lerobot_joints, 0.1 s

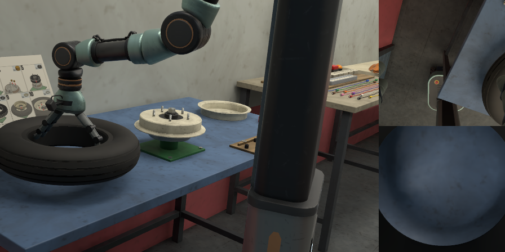R joints 15 3 63 3 -78 3, 490 -261 97, 0 0 -100, 100 -8 0, 126, tips 0 -93 131, 12 95 136, -12 95 136. L joints 49 -15 46 -10 -96 100, 640 91 315, 0 0 -100, 0 -100 0, 126, tips 0 75 145, 12 -74 147, -12 -74 147. Torso joints 938. Base. Camera -177 851 528, 28 -92 -27, -94 -31 9
{"right_j1.pos": 15.0, "right_j2.pos": 2.7, "right_j3.pos": 63.5, "right_j4.pos": 2.7, "right_j5.pos": -78.4, "right_j6.pos": 3.2, "right_grip.pos": 100, "right_thumb_x.pos": 0.0, "right_thumb_y.pos": -92.5, "right_thumb_z.pos": 131.3, "right_index_x.pos": 11.5, "right_index_y.pos": 94.5, "right_index_z.pos": 136.0, "right_middle_x.pos": -11.5, "right_middle_y.pos": 94.8, "right_middle_z.pos": 135.9, "left_j1.pos": 49.0, "left_j2.pos": -15.1, "left_j3.pos": 46.4, "left_j4.pos": -10.0, "left_j5.pos": -96.2, "left_j6.pos": 100.5, "left_grip.pos": 100, "left_thumb_x.pos": 0.0, "left_thumb_y.pos": 75.1, "left_thumb_z.pos": 145.4, "left_index_x.pos": 11.5, "left_index_y.pos": -74.1, "left_index_z.pos": 146.5, "left_middle_x.pos": -11.5, "left_middle_y.pos": -74.1, "left_middle_z.pos": 146.5, "t1.pos": 938.4, "forward.pos": 0.0, "left.pos": 0.0, "turn_left.pos": 0.0}

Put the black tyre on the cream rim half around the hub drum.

{"right_j1.pos": 10.7, "right_j2.pos": 8.9, "right_j3.pos": 75.2, "right_j4.pos": 8.7, "right_j5.pos": -86.1, "right_j6.pos": 6.7, "right_grip.pos": 100, "right_thumb_x.pos": 0.0, "right_thumb_y.pos": -123.5, "right_thumb_z.pos": 97.4, "right_index_x.pos": 11.5, "right_index_y.pos": 112.5, "right_index_z.pos": 112.0, "right_middle_x.pos": -11.5, "right_middle_y.pos": 112.6, "right_middle_z.pos": 112.2, "left_j1.pos": 48.8, "left_j2.pos": -15.0, "left_j3.pos": 46.4, "left_j4.pos": -9.9, "left_j5.pos": -96.0, "left_j6.pos": 100.4, "left_grip.pos": 100, "left_thumb_x.pos": 0.0, "left_thumb_y.pos": 75.2, "left_thumb_z.pos": 145.4, "left_index_x.pos": 11.5, "left_index_y.pos": -74.1, "left_index_z.pos": 146.5, "left_middle_x.pos": -11.5, "left_middle_y.pos": -74.1, "left_middle_z.pos": 146.5, "t1.pos": 939.2, "forward.pos": -0.2, "left.pos": 0.0, "turn_left.pos": 0.0}
